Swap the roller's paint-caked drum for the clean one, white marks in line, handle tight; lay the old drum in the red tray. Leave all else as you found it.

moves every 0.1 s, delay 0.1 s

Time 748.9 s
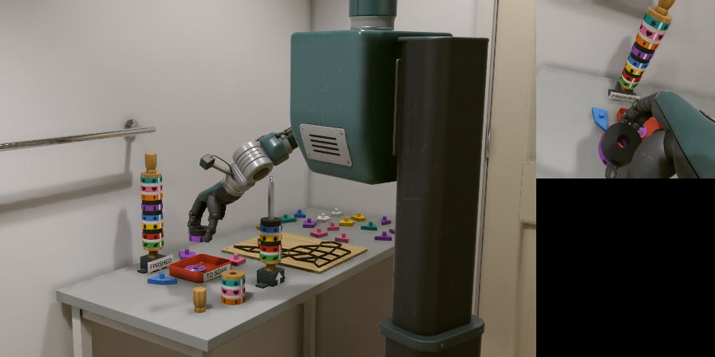C510 R463594631472595486444496583047t515514624i524576626m506576625r490542556l478541551e564513630

R522450509500496499500
R525452510499495499500
R529455511499495500500e539467495
R534460514500494500500e541471492
R539466516500493500500e546481489
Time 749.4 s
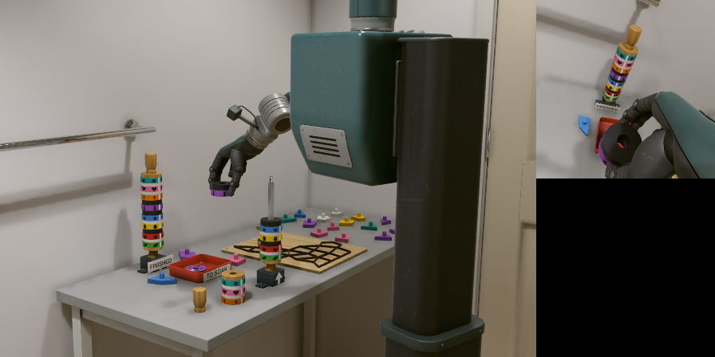C510 R478569637473595483437496578047t515514624i524576626m506576625r490542556l478541551e584495628

R543474517500493499500e550494487
R544480518500493499500e549505486
R538489515500493500500e542511487
R530497512500494500500e528510490
R518507506500496499500e514509495
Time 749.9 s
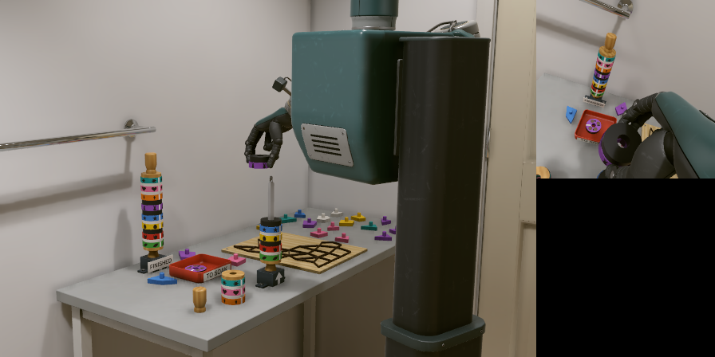C510 R497561646475595480429496570047t515514624i524576626m506576625r490542556l478541551e607496622

R507511502e504507499
R501509499t500517497m501493498r500501499l500501499
hold
hold
hold
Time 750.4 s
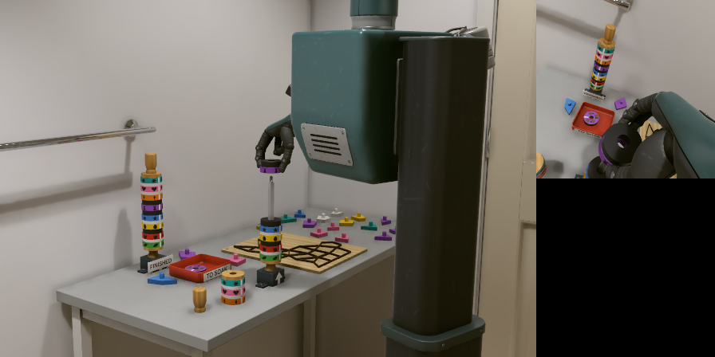C510 R500564648476595480427496568047t515514624i524576626m507576625r490543556l478542551e608498621

hold
hold
R499502498500502500500
R499505497500503500500
R499509497500503500500
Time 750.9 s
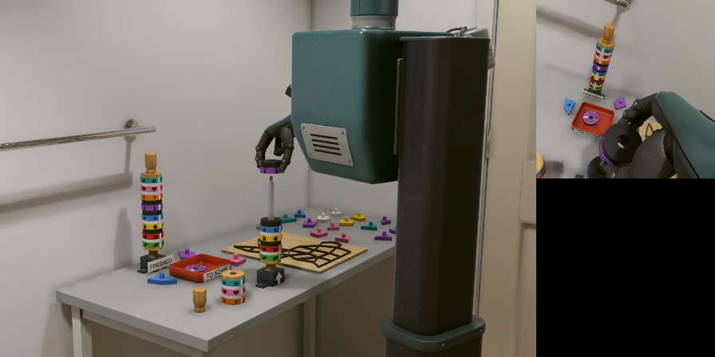C510 R500565647476595480429496570047t514514624i524576626m507576625r490543556l478542550e608498621

R499512498
R500514498t502517498
R500514498
R500514498
R500513498
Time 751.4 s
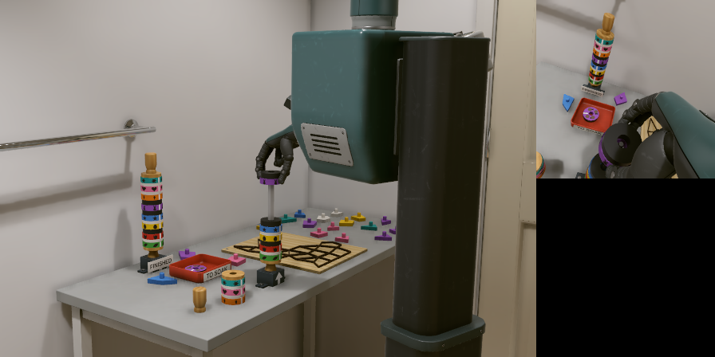C510 R500573647475595480430496571047t515514624i524576626m507576625r490543556l478542550e606501622

R500513498
R499514498e496502502
R499519498
R500524498
R500527498
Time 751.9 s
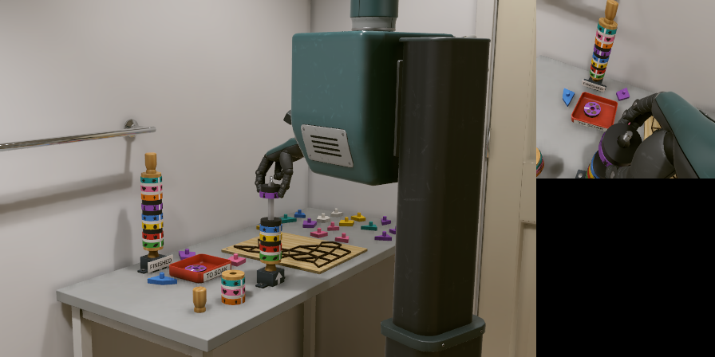C510 R500582647475595480430496571047t515514624i524576626m507576625r490543556l478542550e604504624

R500527499
R500523498
R500517498t503517497m499492498
R500510498
R500505499
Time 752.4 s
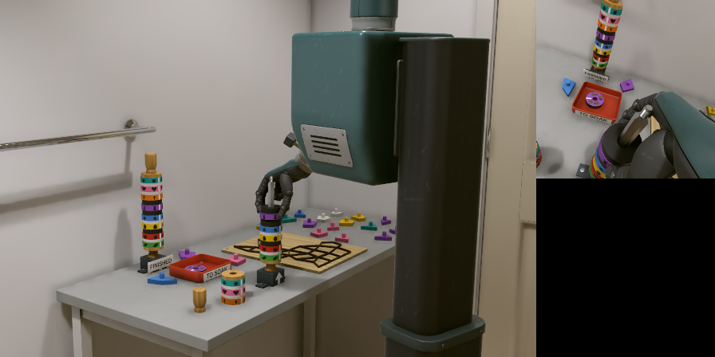C510 R500593647475595480430496571047t516514624i524576626m506576625r490543556l478542550e601510625

R500502499
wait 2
R500500498t500509499i499495499m500497499
Rt499500500i500499500m500499500
Rt500499500i500501500m500501500
Rt500499500i500502500m500502500
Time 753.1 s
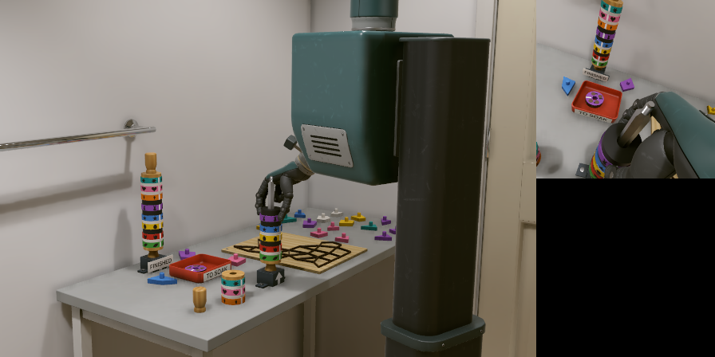C510 R500594647475595480430496571051t516512624i524578626m506577625r490543556l478542550e601510625

Rt501499500i500503500m500503500
R500498498t500498500i500503500m500503500
R500493499t500493500i500508500m500508500r500499504l501499503
R501486500t499495500l500499503
R501475500t499497500r500498507l501498506e504483498
R501464500t499500500r500500504l500499503e508483496
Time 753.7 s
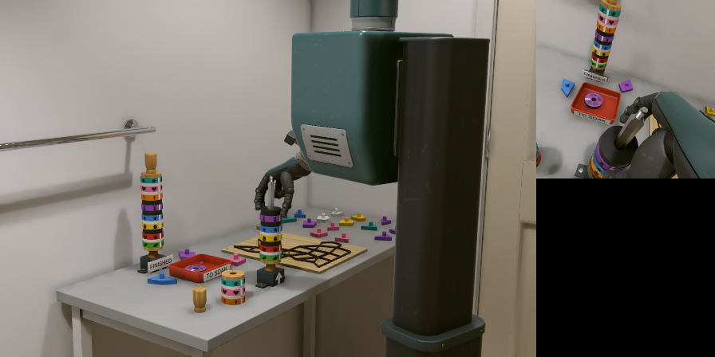C510 R501588648475595480430496571064t516506624i524586626m506585625r490542560l478541554e603507624

R500458499r500501504e513488494
R500457498r500500502l500500502e512490494
R499455499r500500502e508485495
R499458498
R496466493r500499501l500500502
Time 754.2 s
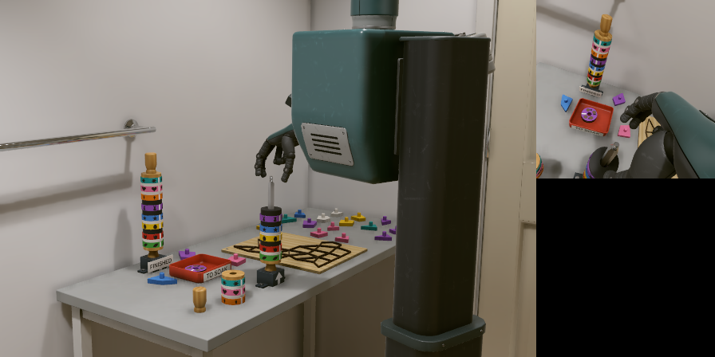C510 R501566648475595481430496571065t515507624i524586626m506586625r490542564l478540558e608500621

R490476486500498500500r500499501
R481492474500496500500l501500501
R475504465500496500500r500499501
R473516460500495500500l501499501
R473524461500495500500e474506511
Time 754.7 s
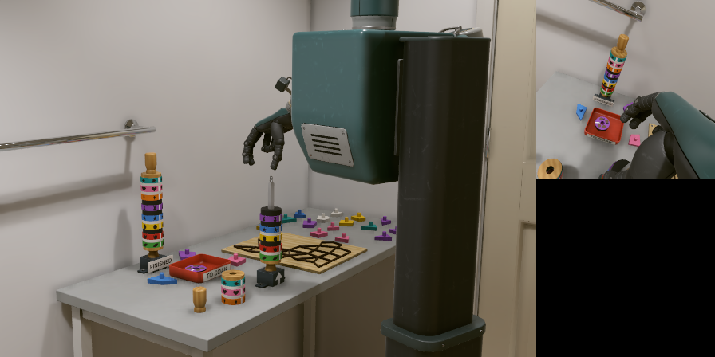C510 R490564632477595479425496566065t515507624i524586626m506586625r490540566l479539559e602498624

R477534466500496500500e472511511
R481541472500497501500
R487547480500497501500
R491551486
R494552489500499500500
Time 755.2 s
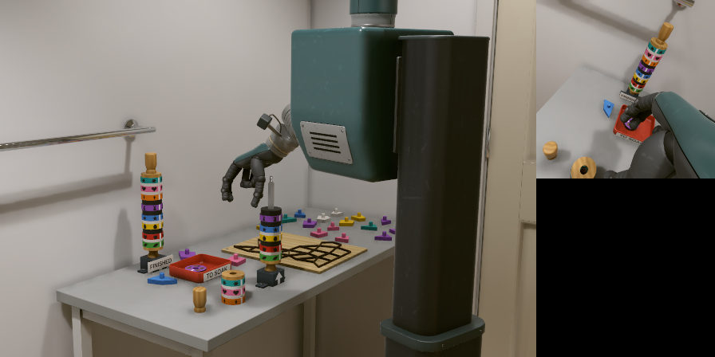C510 R482588621478595477422497562065t515507624i524586626m506586625r490540566l479539560e589510628

R494552489500499500500e486533501
R495550490
R495545491501499500500
R496533493
R498521495
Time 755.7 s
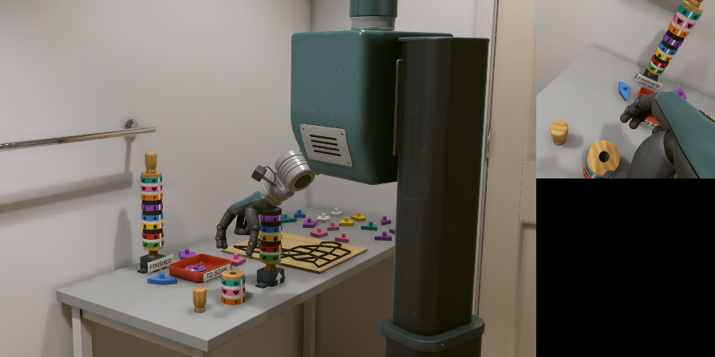C510 R480610617478595477421497561065t515507624i524586626m506586625r490540566l479539560e582527627

R499509497
R500502499
hold
hold
R500506498
R500514498
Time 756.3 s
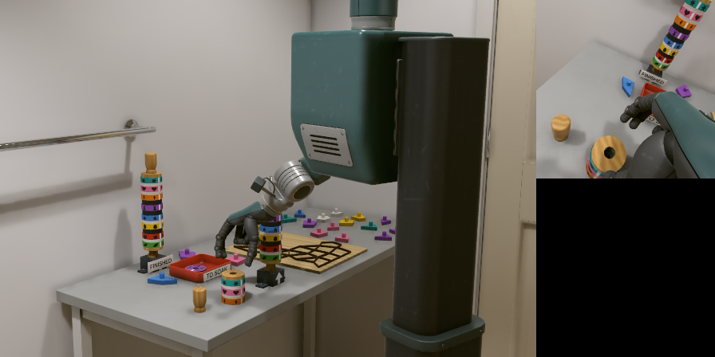C510 R480613617478595478421496561065t515507624i524586626m506586625r490540566l479539560e582530627

R500524497
R500531498e493518495
R500536497
R500534497
R500527496
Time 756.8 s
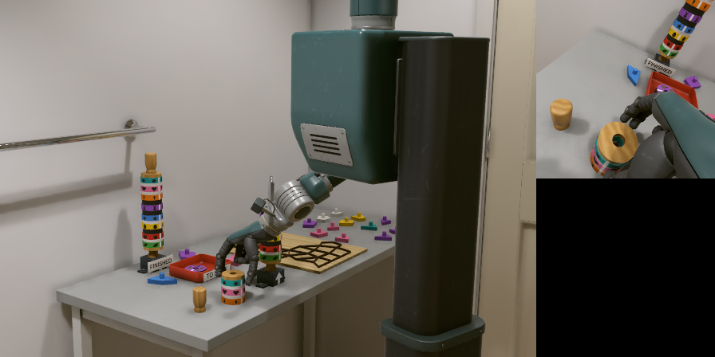C510 R479628616478595477421497561065t515507624i524586626m506586625r490540566l479539560e579541624

R498517496
R498508497
hold
hold
R501500499500499500500t500504501i500498500m500498501
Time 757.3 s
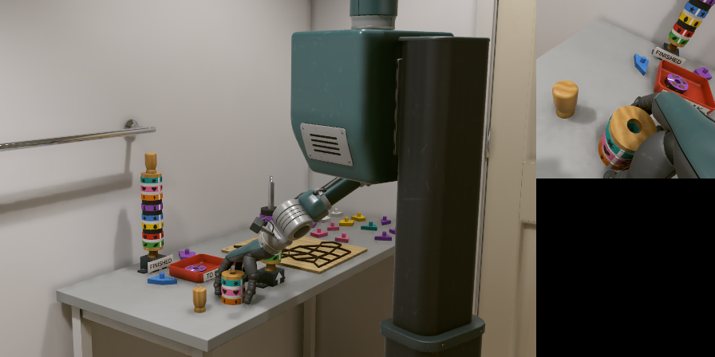C510 R479634616478595477421496561064t515507624i524586626m506586625r490540566l479539560e578545622

Rt500506500i500496499m500495500
Ri500496500
Ri500495500m500495500
Rt499504500i500494500m500495500
Rt499504500
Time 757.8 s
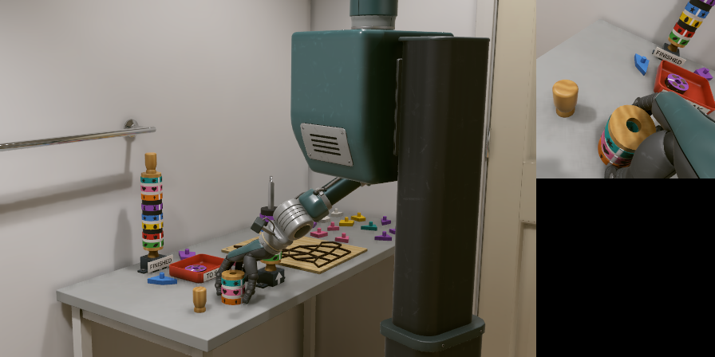C510 R479634616478595477420496560053t515513624i524580625m506581625r490540566l479539560e578544622

Rt500504500i500495500m500495500
Rt500499500i499500500m500495500
hold
Rt500503500i500498500m500499500
Rt500511499i500495499m500498499r500501498l500500498
Rt501517498i500492499m500495499r500500497
Rt501517498i499492499m500494499l501500497
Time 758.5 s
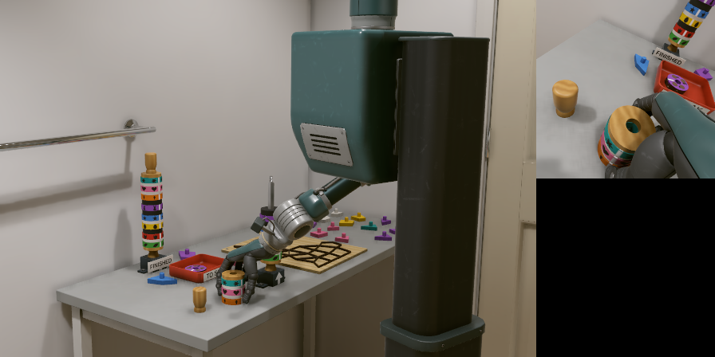C510 R479634616478595477420496560049t515514624i524578625m506577625r490540565l479539559e578544622

Rt501517497i499491499m500492498r500500497l501501497
R499498499r500500497
R499493499t501516498r500500497l501500498
R499486499r500500497l500500498
R500477499
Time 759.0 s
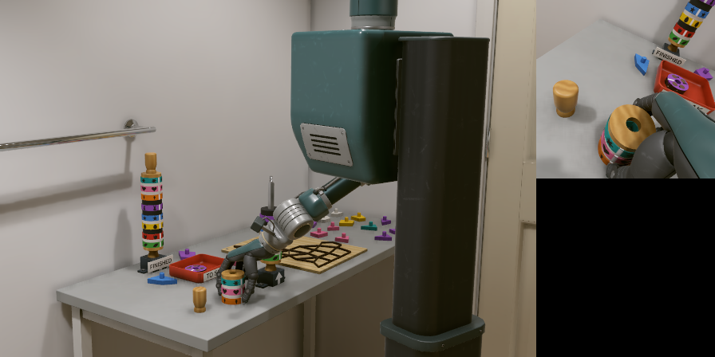C510 R479632616478595477420496560047t515515624i524578625m507577625r490540561l479539555e579543623

R500469499r500501497l500500498
R501463500e505473509
R502459502m499493499r500501498l500501498e506467510
R502455504
R504453506
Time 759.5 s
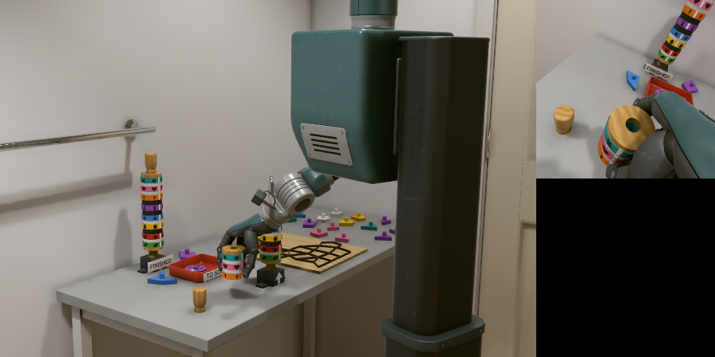C510 R480614617478595477420496560047t515515624i524578625m506576625r490541557l479540552e583529627

R504451506500499500500r499501499l500501499
R504450505e511459504
R504450506500499500500
R505451507500498500500r500502499
R506453508
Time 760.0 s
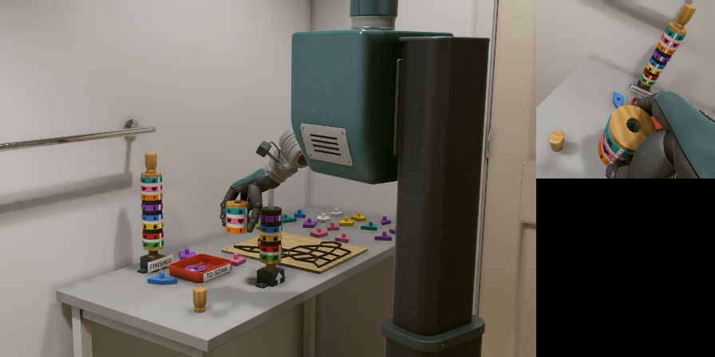C510 R482589621478595477420496559047t515515624i523578625m506576625r490542556l478541551e589509628

R509454512500498499500
R513457518500497499500e518464492
R517463523499497500500e522479491
R520470528499496500500e525494491
R523477532500495500500e525500491
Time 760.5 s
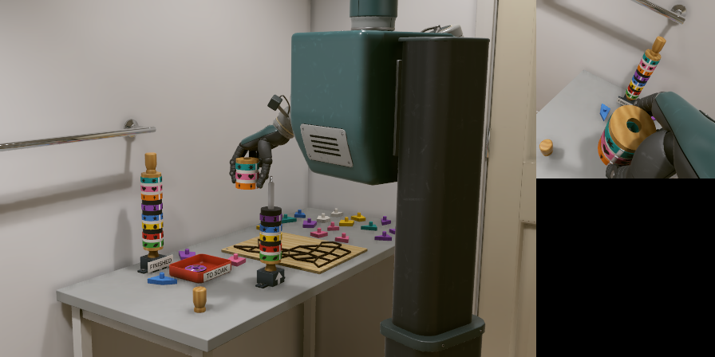C510 R490565632480595476416496555047t515515624i523578625m506576625r490543556l478541551e600497624

R524483533500495500500
R522490530500495500500
R516499522500496499500
R510506513
R505509506
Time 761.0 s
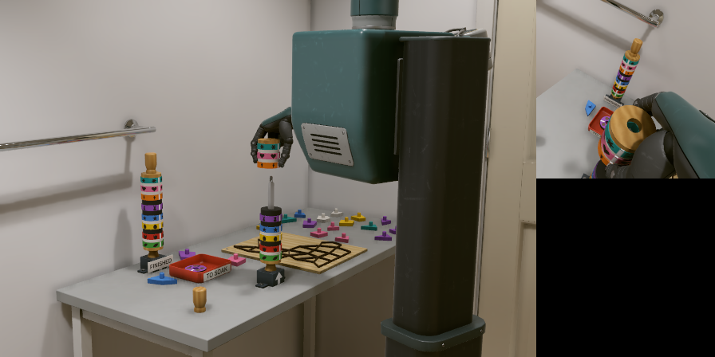C510 R500562647482595474413496549047t515515624i523578625m506576625r490543556l478541551e607499622

R502509501
hold
R500501498
hold
hold
hold
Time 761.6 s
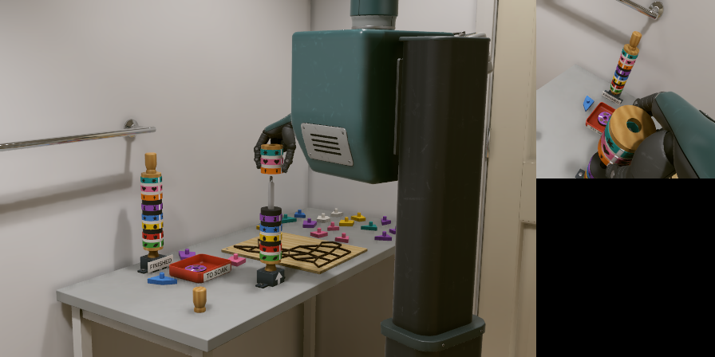C510 R501565648482595475413496549047t515515624i523578625m506576625r490543556l478541551e607501622

hold
hold
R499499497
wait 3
R499502498501500501500
R498506498502501501500
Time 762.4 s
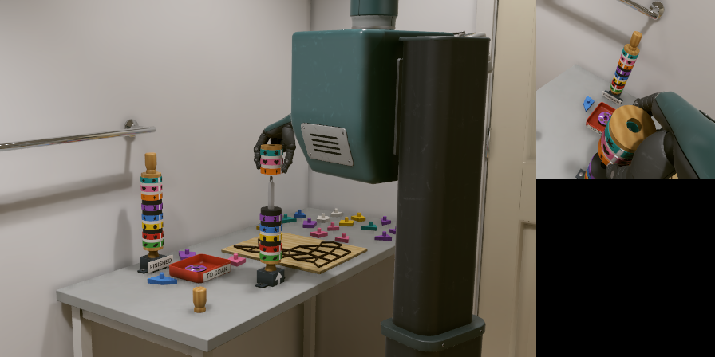C510 R500565647481595475413495549047t515515624i523578625m506576625r490543556l478541551e607501622

R499510498
R499512498
R500513498e496503502
R500513498501500500500e496503502
R500512498e496504502
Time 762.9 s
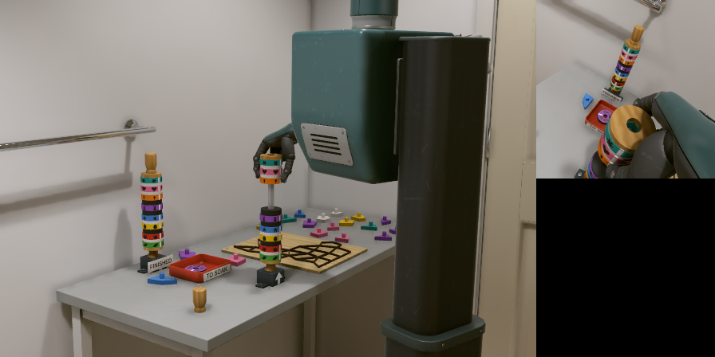C510 R500572647481595477413495550047t515515624i523578625m506576625r490543556l478541551e606502623

R500512498e496505502
R499511499e496505502
R499510498e498503501
R500510498
R500509498
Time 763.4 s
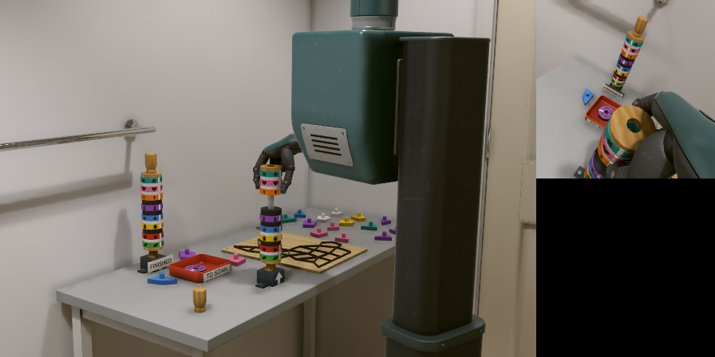C510 R500579648481595477413494550047t515515624i523578625m506576625r490543556l478541551e604504624

R500510498
R500510498
R499510498
R499510498
R500509498
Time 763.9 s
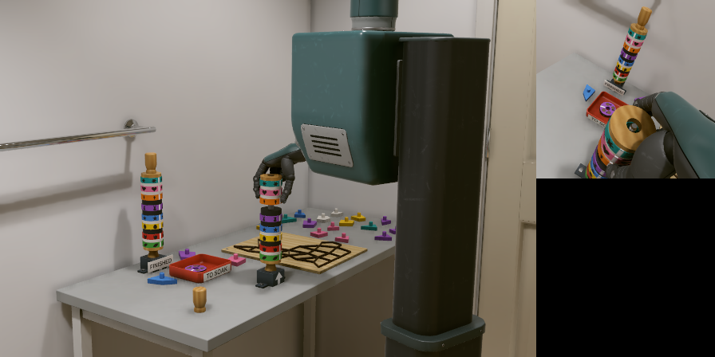C510 R500584648481595477413494550047t515515624i523578625m506576625r490543556l478541551e602506624

R500508498
R500506498
R500504498
R500502498
hold
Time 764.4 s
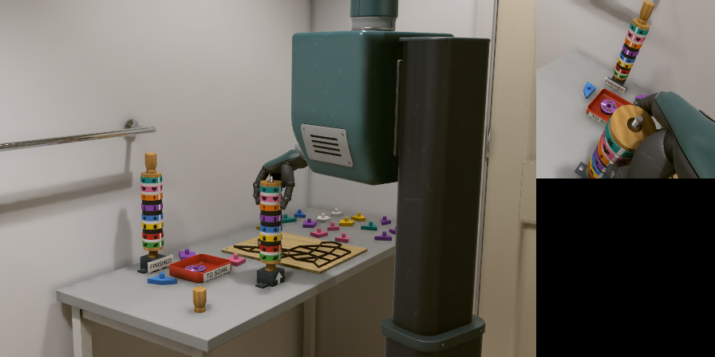C510 R500587648480595477413494550047t515515624i523578625m506576625r490543556l478541551e602507625

hold
R500501498t500509499i499495500m500496499
R500499498t499500500i500500501m500500501
Rt500499500i500501500m500501500
Rt500498500i500502500m500502500
Rt500498500i500502499m500502499
R500499498t500498500i500503500m500503500
R500492499t500494500i500506500m500508500r500498503l500500502
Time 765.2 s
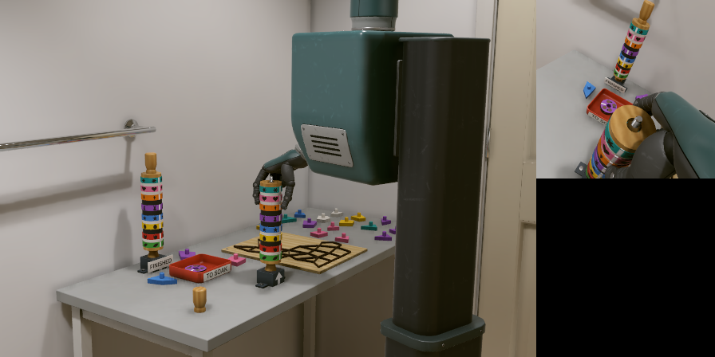C510 R500587648481595477413495550054t515511625i523581625m506580625r490543556l478541551e602507625

R501483500t500495500r500499503l500499503
R501470500t500497500r500498507l501498506e509490496
R500460499r500499504e508487496
R499454499l500500503e509485495
R499455499r500500502l500500502
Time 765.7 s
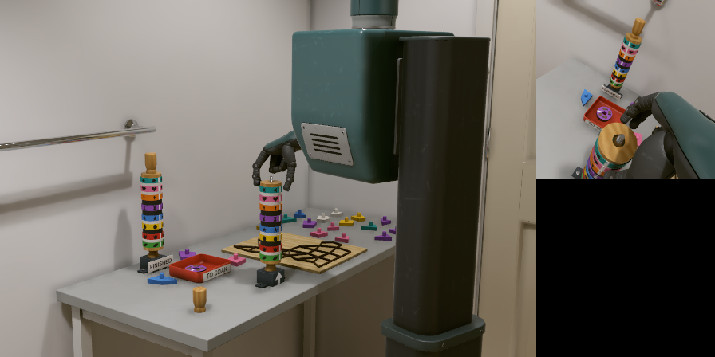C510 R501571648480595477413494550064t515507625i523586626m506586625r490541562l479539557e606502623

R497463496l500500502
R493475490501499499500r500500502l501499502
R484492479503498498500r500500502
R475507470504498497500e480489507
R470519463505497496500
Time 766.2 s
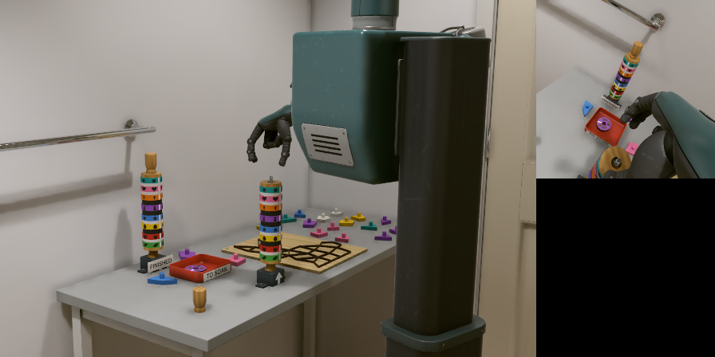C510 R493562639484597481412495547064t515507625i523586626m506586625r490541565l479539559e603496623

R469526461505497496500r500499501
R471534463505497496500
R474538466505498497500
R476541468505498497500
R476542469504498497500
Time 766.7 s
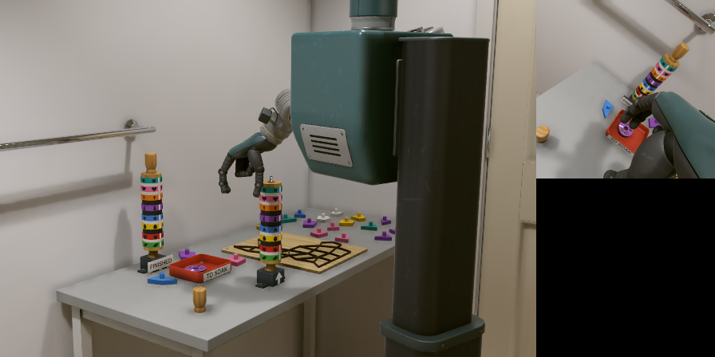C510 R479582622492599489409498542064t515507625i523586626m506586625r490540566l479539559e583501629

R476543470504498497500e460529505
R476542469505498498500
R476542469505498498500
R477542469505498498500
R478541471505498497500e462532492
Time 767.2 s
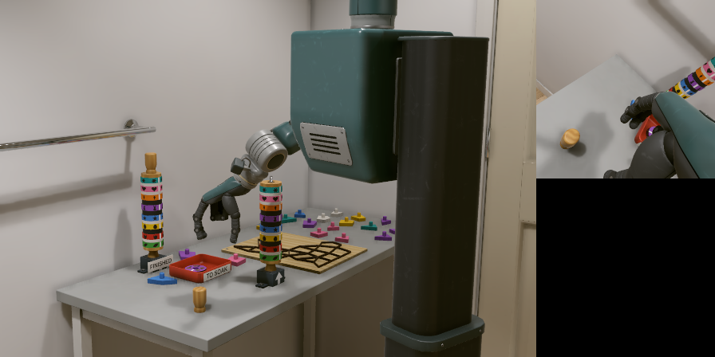C510 R468603608497600495408499539064t515507625i523586626m506586625r490540566l479539559e562518629

R479538473504498498500e462528489
R484528480503498498500e473522490
R490518487502499499500e485515493
R496508493
hold
